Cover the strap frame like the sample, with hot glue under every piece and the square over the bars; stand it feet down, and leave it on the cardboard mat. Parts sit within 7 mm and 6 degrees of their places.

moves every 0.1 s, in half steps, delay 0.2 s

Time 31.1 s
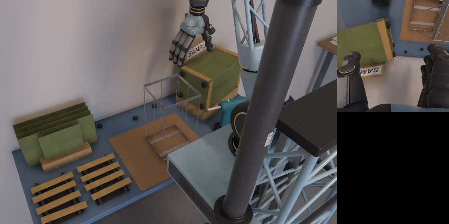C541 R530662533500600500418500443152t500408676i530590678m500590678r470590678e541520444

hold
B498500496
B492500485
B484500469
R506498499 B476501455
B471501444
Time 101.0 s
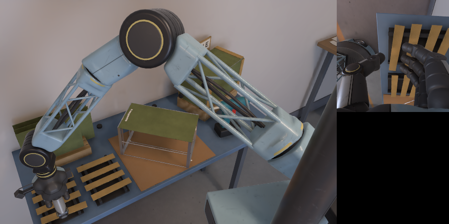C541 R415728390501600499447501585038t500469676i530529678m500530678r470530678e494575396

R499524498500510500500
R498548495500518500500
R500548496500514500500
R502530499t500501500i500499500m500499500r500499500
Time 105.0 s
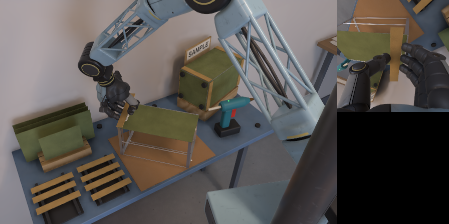C541 R465689473524595518406518529022t500483675i530528678m500528678r470529678e527553414

R507514521480498514500e520520535
Re508502507
hold
R503500501
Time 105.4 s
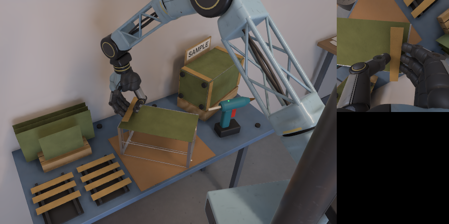C541 R467695480512599496403512522022t500483675i530528678m500528678r470528678e532558423

hold
R497502499
R488516499500502500500
R480530500502504499500
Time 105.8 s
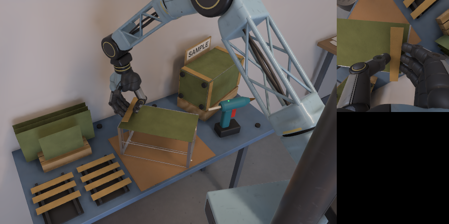C541 R468695480512599497403512522022t500483675i530528678m500528678r470528678e532558423

R485528500
R494514501t500504498i500497499r500498499
Rt500502500i500499500m500499500r500499500
Rt500499500i500501500m500501500r500501500
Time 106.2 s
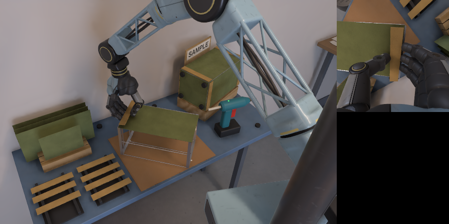C541 R464700480512599497404512524022t500483675i530528678m500528678r470528678e529561424

hold
Rt500499500i500501500m500501500r500501500
Ri500502500m500501500r500501500
Rt500497500i500503500m500503500r500503500
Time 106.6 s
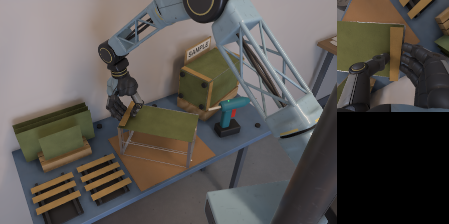C541 R465700480512599497404512524025t500481676i530529678m500529678r470530678e529562424

Rt500493500i500505500m500505500r500505500
Rt500490500i500503500m500504500r500504500
Rt500491500i500501500m500501500r500501500
Ri500498500m500499500r500499500
